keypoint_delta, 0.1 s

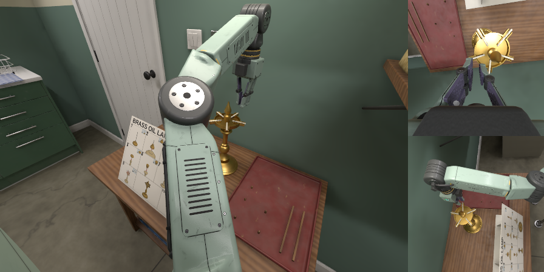R 140 257 569, 0 100 1, -73 -1 68, 13. Base. Camera 613, 0 59 81, 100 0 0

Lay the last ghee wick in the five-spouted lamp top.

R460475475531499471473501525 B500500500
